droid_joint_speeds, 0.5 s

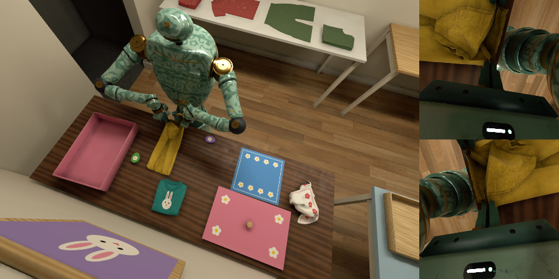R joints 72 35 -100 131 81 -83 34, 282 -52 51, -3 27 -96, 100 0 -3, 4. L joints 81 37 -111 134 78 -73 34, 270 72 51, -5 -28 -96, -100 0 5, 3. Torso joints 330. Base. Camera 809 386 1124, -41 -10 -90, -32 95 5

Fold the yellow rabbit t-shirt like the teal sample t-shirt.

[0.03, 0.01, 0.02, 0.01, 0.07, 0.00, -0.01, 0.99, 0.04, 0.01, 0.02, 0.03, 0.07, -0.01, 0.01, 0.98, 0.000, 0.000, 0.000, 0.000]
